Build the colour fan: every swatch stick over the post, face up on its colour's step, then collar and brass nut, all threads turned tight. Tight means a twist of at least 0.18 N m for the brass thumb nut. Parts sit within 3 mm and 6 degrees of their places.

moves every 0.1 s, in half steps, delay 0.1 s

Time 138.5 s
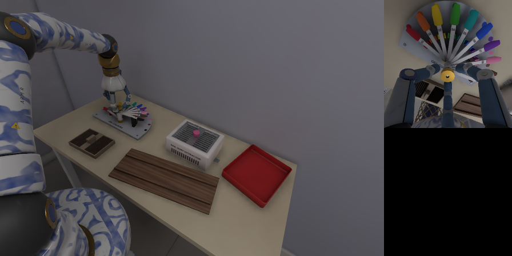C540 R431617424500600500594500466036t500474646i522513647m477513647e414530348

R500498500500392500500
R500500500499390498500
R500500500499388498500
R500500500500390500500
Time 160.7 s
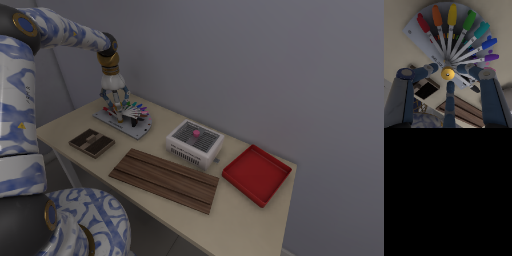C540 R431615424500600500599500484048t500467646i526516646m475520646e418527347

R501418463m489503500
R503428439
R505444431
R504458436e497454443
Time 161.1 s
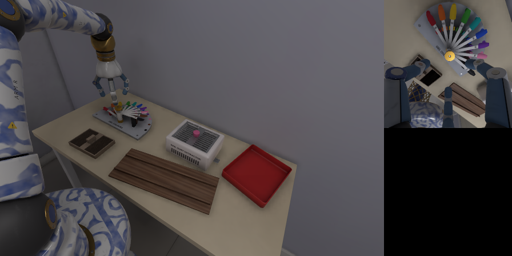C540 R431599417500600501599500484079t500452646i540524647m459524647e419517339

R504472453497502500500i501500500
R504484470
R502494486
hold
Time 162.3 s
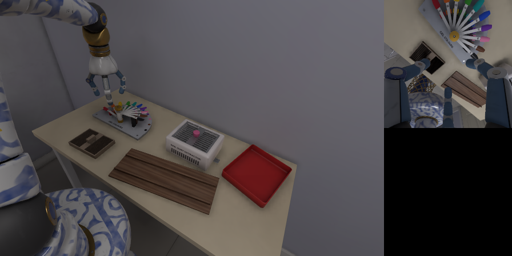C540 R432593407500600500599500484080t500452646i541524647m459524647e418509329

done
